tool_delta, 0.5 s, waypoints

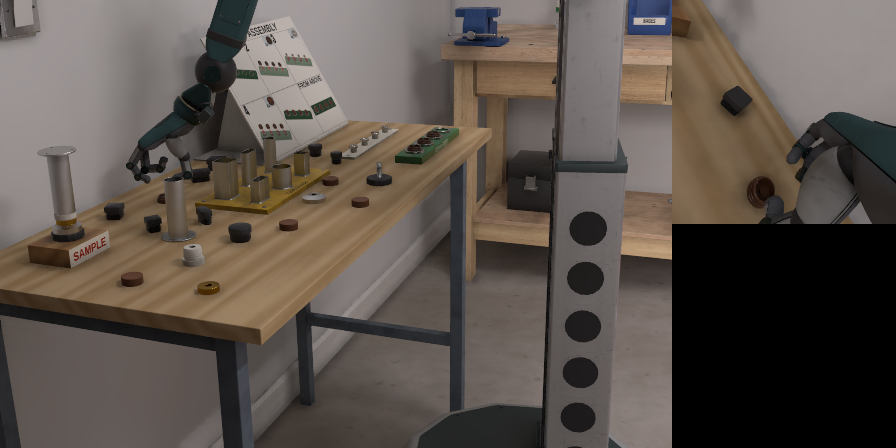R -342 470 1675, 0 100 0, -100 0 4, 25, tips 16 19 107, 16 75 108, 6 43 74. Base. Camera 504, -1 32 95, 100 4 0

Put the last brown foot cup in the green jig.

R500497533500500500499t500500500i500500500m500500500 B500500500
